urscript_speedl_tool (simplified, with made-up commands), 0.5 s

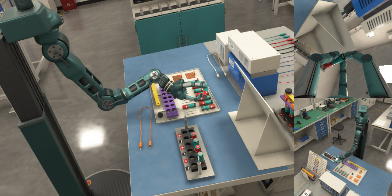R 139 720 1049, 96 -7 -27, 6 -89 44, 18, tips 0 -20 152, 13 8 151, -15 9 151. Base. Camera 880, -10 57 82, 98 18 0

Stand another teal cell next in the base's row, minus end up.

speedl(in_tool([-0.058, -0.016, -0.006, -0.07, -0.30, 0.44]), a=5)
rq_move(249)
set_thumb([0.000, 0.000, 0.000])
set_index([0.000, 0.000, 0.000])
set_middle([0.000, 0.000, 0.000])
set_base([0.000, 0.000, 0.000])
